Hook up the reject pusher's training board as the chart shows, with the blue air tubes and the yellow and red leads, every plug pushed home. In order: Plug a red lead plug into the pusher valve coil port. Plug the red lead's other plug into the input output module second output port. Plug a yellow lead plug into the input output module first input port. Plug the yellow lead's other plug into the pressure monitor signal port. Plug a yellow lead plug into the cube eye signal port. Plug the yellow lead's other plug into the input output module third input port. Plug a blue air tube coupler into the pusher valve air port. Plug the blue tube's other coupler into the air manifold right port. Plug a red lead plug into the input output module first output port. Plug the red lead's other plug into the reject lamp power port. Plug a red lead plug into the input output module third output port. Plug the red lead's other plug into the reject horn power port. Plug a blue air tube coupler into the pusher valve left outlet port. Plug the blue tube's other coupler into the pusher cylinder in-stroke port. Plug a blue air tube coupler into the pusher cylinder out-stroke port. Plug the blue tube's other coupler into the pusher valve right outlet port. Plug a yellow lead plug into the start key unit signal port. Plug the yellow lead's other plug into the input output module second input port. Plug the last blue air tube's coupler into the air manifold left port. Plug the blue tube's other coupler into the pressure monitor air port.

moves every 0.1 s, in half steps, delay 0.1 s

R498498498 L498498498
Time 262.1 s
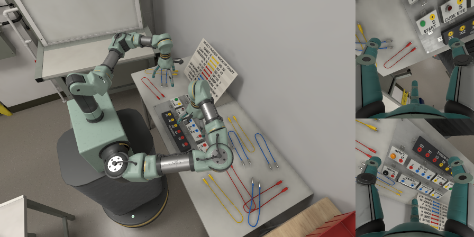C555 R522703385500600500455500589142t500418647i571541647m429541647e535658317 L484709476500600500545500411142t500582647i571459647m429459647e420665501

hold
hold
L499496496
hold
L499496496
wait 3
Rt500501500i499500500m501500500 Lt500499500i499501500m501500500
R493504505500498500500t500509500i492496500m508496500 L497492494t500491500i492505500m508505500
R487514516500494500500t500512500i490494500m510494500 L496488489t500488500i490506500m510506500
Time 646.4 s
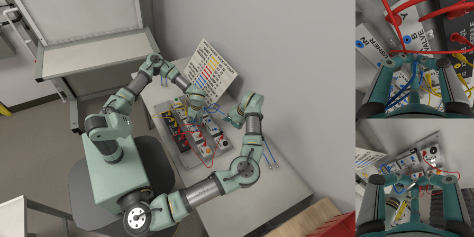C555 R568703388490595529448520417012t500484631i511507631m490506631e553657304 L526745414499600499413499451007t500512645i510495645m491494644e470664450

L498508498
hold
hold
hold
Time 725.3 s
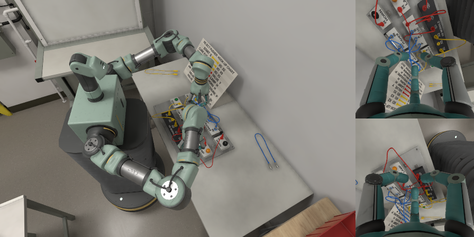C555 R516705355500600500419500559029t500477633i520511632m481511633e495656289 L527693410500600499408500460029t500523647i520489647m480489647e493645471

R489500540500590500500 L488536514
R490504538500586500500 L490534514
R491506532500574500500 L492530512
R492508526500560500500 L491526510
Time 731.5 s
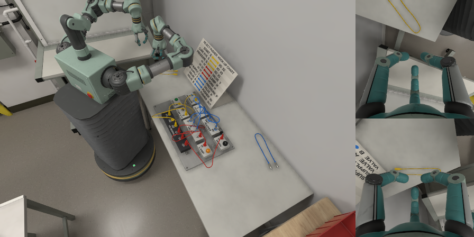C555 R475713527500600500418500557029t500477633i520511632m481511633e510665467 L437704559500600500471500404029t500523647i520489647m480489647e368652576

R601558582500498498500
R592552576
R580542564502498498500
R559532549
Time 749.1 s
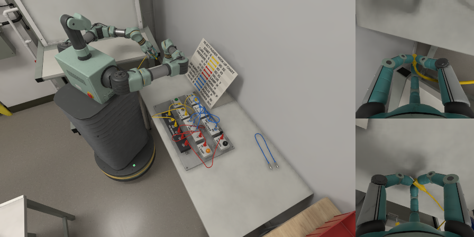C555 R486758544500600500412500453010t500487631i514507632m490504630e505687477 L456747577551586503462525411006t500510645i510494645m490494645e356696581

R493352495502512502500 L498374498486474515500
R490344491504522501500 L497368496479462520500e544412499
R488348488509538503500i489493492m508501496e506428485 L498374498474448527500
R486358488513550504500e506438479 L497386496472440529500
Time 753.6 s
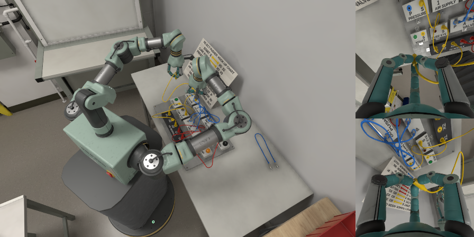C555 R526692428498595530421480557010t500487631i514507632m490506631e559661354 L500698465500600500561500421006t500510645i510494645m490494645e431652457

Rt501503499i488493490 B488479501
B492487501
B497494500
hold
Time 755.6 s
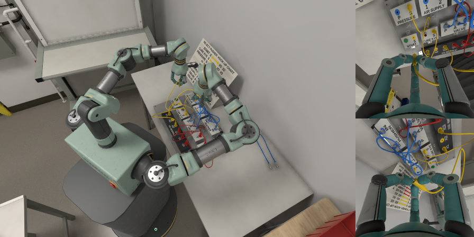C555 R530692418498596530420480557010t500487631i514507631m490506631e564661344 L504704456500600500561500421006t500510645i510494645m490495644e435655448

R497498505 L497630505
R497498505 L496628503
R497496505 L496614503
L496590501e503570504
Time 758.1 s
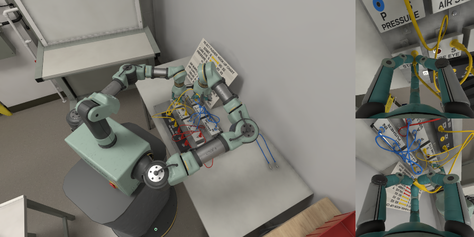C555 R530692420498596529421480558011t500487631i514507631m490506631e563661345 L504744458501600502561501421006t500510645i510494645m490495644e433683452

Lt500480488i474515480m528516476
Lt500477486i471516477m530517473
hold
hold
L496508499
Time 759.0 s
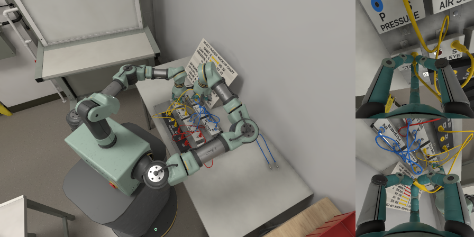C555 R530692420498596529421480558011t500487631i514507631m490506631e563661345 L505746458502600502561501421006t500510645i510494645m490495644e433684452

L496526499
L496526501
Lt500477484i471517475m528516477
hold
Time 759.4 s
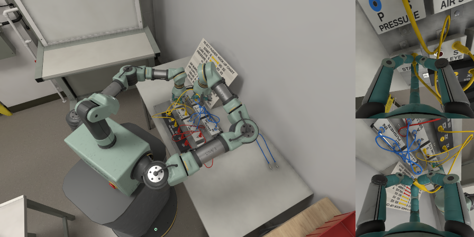C555 R530692419498596529421480558011t500487631i514507631m490506631e563661345 L505747458502600502561501421006t500510645i510494644m490495644e433685452

L496518499
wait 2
L496508499
L496500499t500482489i477513483m522513484
L496498499t500494497i491505496m508505496
L496498499t500501500i501500500m500499500
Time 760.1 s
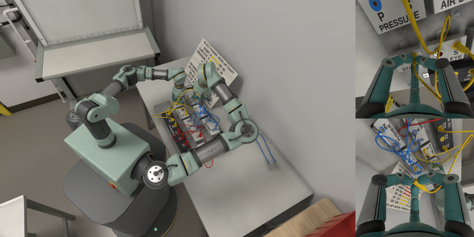C555 R530692420498596529421480558011t500487631i514507631m490506631e563661345 L505747458502600502561501421006t500510644i510494644m490494644e433685452

Lt500502500i501499500m499499500
Lt500502500i502499500m498499500
Lt500503500i503498500m497498500
L498498498t500508501i506496501m493496501
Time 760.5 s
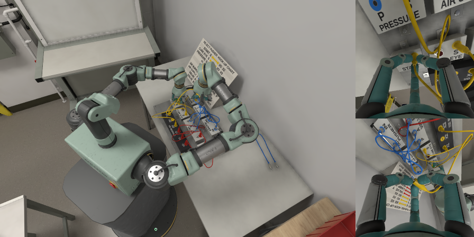C555 R530692420498596529421480558011t500487631i514507631m490506631e563661345 L504747458501600502561501421011t500513645i512493645m488493644e433684452

Lt500508501i506496501
Lm496497501
Lt500502501m498499501
Lt500501501
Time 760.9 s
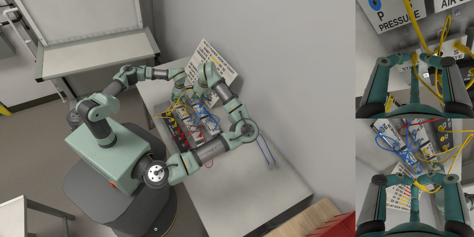C555 R530692420498596529421480558011t500487631i514507631m490506631e563661345 L504747458501600502561501421026t500521646i518489646m482490645e433684452

L498496498
L498492498
L498480498
L498464498
L498438498
L498412498
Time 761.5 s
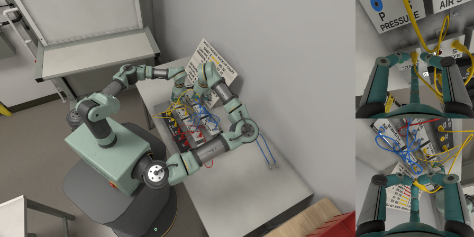C555 R530692420498596529421480558011t500487631i514507631m490506631e563661345 L505745458501600502561501421028t500522647i519489646m481489646e433683452

L498382498e506432497
L498360498e509420492
L499344494496500499500
Rt501503498i487494491 L501340492493500495500
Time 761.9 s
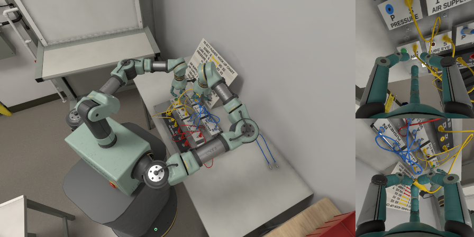C555 R530692420498596529421480558011t500487631i514507631m490506631e563661345 L505728458501600502561501421028t500522647i519489646m481489646e433672452

L502344487482498487500
L503352483470496479500
L505368481454492469500
L505382479445492463500
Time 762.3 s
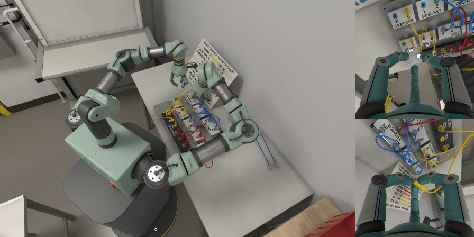C555 R530692420498596529421480558010t500487631i514507631m490506631e563661345 L506702456507600494561491422028t500522647i519489646m481489646e432658450

L506400479436492458500
L508416474432492457500
L511430472426492456500
L513442467423492454500
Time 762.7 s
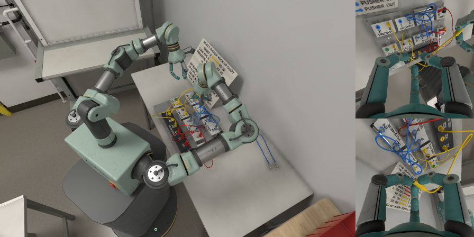C555 R530692420498596529421480558010t500487631i514507631m490506631e563661345 L508684451529588462558452434028t500522647i519489646m481489646e428658452

L516454463419492455500e492614515
L519468458419494455500
L529490444424496458500
L537512433433496463500
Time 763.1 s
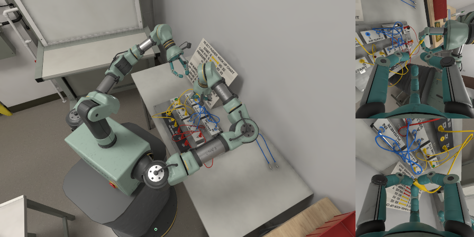C555 R530692420498596529421481558010t500487631i514507631m490506631e563661345 L511675445550553432543416466028t500522647i519489646m481489646e425674456

L541540428455498475500
L537560433476498488500
L526564453491500495500
L512558474
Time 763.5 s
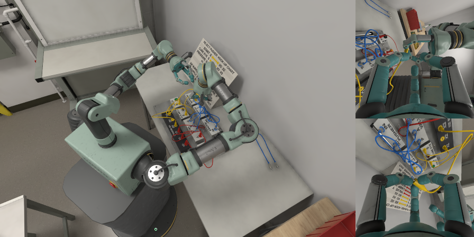C555 R530692420498596529421481558010t500487631i514507631m490506631e563661345 L518679434557522421529404494028t500522647i519489646m481489646e427696453

L502540489
L497522496
L498508498
hold
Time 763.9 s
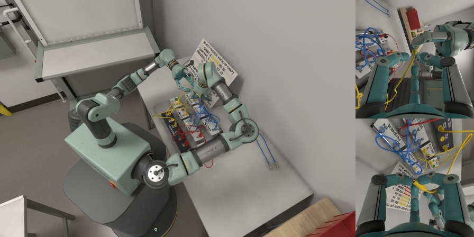C555 R530692420498596529421481558010t500487631i514507631m490506631e563661345 L520687431557521421528404495028t500522647i519489646m481489646e427703451

hold
L497498496
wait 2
L506498489502500502500
L514500477503502504500
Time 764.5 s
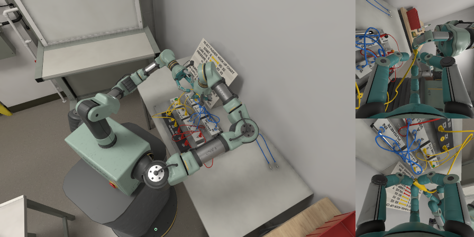C555 R530692420498596529421481558010t500487631i514507631m490506631e563661345 L520687431557521421528404495028t500522647i519489646m481489646e427703451

L524502463505502503500
L527506459
L524506461
L517506471
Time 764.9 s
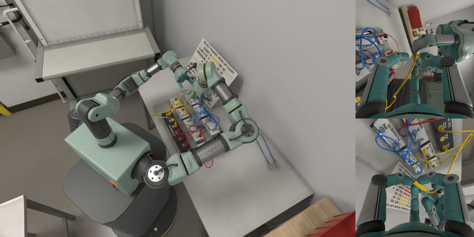C555 R530692420498596529421481558010t500487631i514507631m490506631e563661345 L524688426556523421530405493028t500522647i519489646m481489646e430703450

L509502482
hold
hold
Lt500495500i498502501m503502501
Lt500489500i491506501m509505501
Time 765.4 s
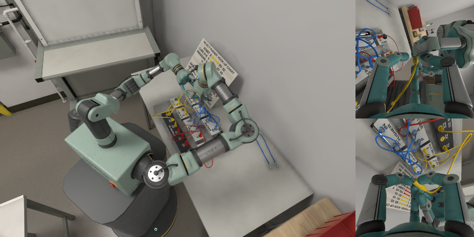C555 R530692420498596529421481558010t500487631i514507631m490506631e563661345 L526689424556524421530405493028t500522647i519489646m481489646e432704448

L497496496t500493497i492505497m508505497
Lt500497499i497501499m502502499
Lt500497499i496502498m504503498
Lt500487495i485509492m515509492
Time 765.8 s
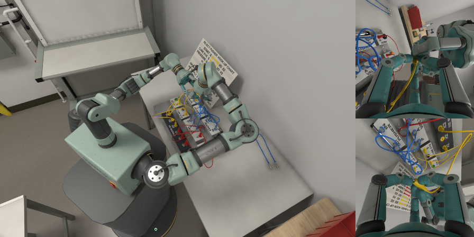C555 R530692420498596529421480558011t500487631i514507631m490506631e563661345 L526689423556524421530405493012t500515645i512493645m488493645e432704448

Lt500484492i481511488m519512488
Lt500484491i481511487m519512487
Lt500482489i479513485m522513484
hold
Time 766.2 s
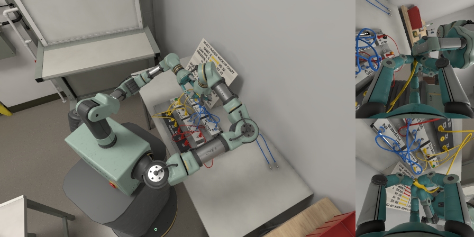C555 R530692420498596529421480558010t500487631i514507631m490506631e563661345 L526689423556524421530405493007t500512645i509494645m490494645e432704448

Lt500482490m521514485
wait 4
L496498499
hold
hold
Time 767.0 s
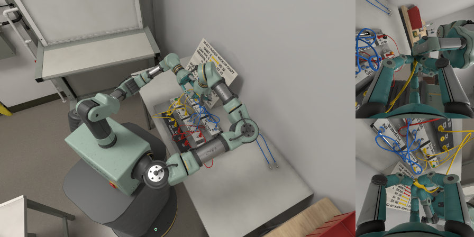C555 R530692420498596529421480558010t500488631i514507631m490506631e563661345 L526689423556524421530405493007t500512645i509494645m490493645e432704448

Rt500501499i493496495m504501498
Rt500499500i499500500m501500500
Rt500498500i501500500m499501500 L496496499i481513486m520514485
Rt500497500i502501500m498502500
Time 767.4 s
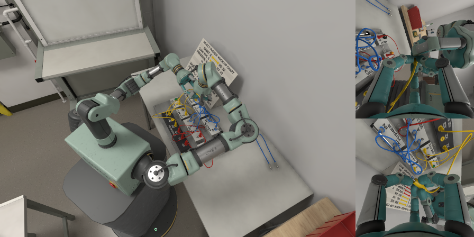C555 R530692420498596529421481558012t500487631i515508632m490506631e563661345 L526689423556524421530405493007t500512646i509495645m490494645e432704448

Rt500496500i502501499m497502499 L496496499
Rt500492501i505503499m492505500
Rt500493501i505503500m493504501
Ri503502501
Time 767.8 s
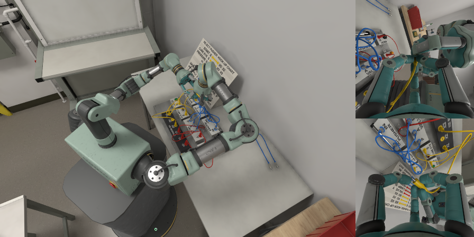C555 R530692420498596529421480558020t500482631i518510631m486508631e563661345 L526689423556524421530405493007t500512646i509495645m490494645e432704448

Ri500500501
Rm499501501
R499498496 L494496503
R506500487 L488494510
R516504473 L478490524
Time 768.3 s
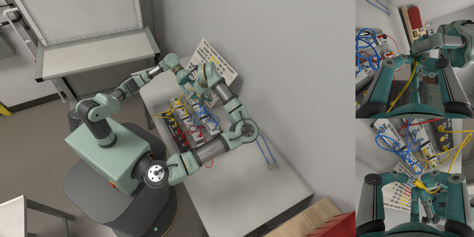C555 R530692420498596529421480558029t500477632i520511632m481511633e563661345 L526689424556524421530405493007t500512646i509495645m490494645e432704448

R529508456 L464488537502500500500
R544508440498496498500 L452494543513502502500
R559506427495490497500 L444506538531506503500
R567500420493482495500 L441520524552510505500
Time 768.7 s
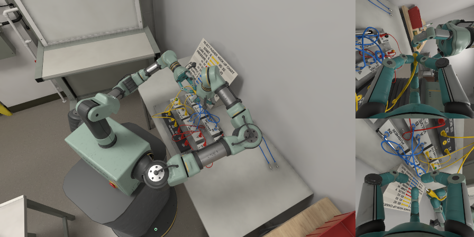C555 R535694414498596529421481558029t500477632i520511632m481511633e566662338 L521688429556525421530405492007t500512646i509495645m490494645e428702451

R571496419489476494500 L441532510568516507500
R570492423488472492500 L445540499577520509500t500481489i480513485m521516484
R567492430486470492500 L450544492579526511500t500478486i477515482m524517480
R566490434486470492500 L455546487578530515500t500476484i474516479m526519477
